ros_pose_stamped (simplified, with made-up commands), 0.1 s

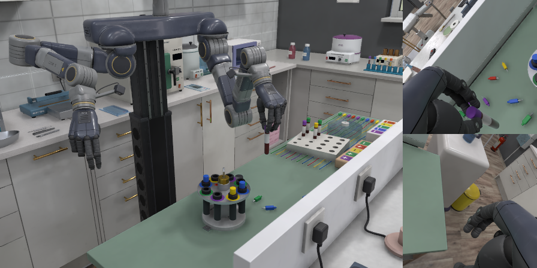R 379 -440 245, 0 0 -100, 92 -39 0, 45, tips 15 17 124, 24 77 125, 7 77 126, -10 40 66, -21 39 60. L 525 79 256, 0 0 -100, -98 18 0, 10, tips 15 -33 124, 24 -59 125, 6 -58 126, -10 -42 57, -22 -42 52. Base. Camera 1278 -729 677, -75 54 -38, 59 80 -2
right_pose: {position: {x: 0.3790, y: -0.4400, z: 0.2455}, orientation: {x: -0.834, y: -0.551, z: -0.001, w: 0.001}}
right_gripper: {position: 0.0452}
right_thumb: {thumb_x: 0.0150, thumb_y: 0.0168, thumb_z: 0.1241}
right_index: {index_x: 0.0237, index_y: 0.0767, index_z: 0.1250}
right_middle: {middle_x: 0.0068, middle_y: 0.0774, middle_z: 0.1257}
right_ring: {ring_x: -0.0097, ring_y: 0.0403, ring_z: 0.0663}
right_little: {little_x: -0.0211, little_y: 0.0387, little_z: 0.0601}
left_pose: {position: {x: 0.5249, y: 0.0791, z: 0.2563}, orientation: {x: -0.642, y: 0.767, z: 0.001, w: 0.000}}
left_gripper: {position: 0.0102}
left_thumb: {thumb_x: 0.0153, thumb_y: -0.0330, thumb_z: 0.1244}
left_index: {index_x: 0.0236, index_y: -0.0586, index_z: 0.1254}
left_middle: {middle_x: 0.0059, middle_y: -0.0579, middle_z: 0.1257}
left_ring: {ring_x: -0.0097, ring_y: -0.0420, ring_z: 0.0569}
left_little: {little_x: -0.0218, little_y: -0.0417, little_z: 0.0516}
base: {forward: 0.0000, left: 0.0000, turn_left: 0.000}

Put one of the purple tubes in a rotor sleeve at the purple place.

right_gripper: {position: 0.0457}
right_thumb: {thumb_x: 0.0152, thumb_y: 0.0167, thumb_z: 0.1241}
right_middle: {middle_x: 0.0068, middle_y: 0.0773, middle_z: 0.1257}
right_ring: {ring_x: -0.0097, ring_y: 0.0404, ring_z: 0.0663}
right_little: {little_x: -0.0208, little_y: 0.0386, little_z: 0.0601}
left_pose: {position: {x: 0.5339, y: 0.0277, z: 0.2686}, orientation: {x: -0.641, y: 0.767, z: -0.001, w: 0.000}}
left_gripper: {position: 0.0000}
left_thumb: {thumb_x: 0.0155, thumb_y: -0.0415, thumb_z: 0.1222}
left_index: {index_x: 0.0228, index_y: -0.0535, index_z: 0.1233}
left_middle: {middle_x: 0.0058, middle_y: -0.0537, middle_z: 0.1241}
left_ring: {ring_x: -0.0098, ring_y: -0.0413, ring_z: 0.0575}
left_little: {little_x: -0.0215, little_y: -0.0418, little_z: 0.0515}
base: {forward: -0.0001, left: -0.0001, turn_left: 0.000}
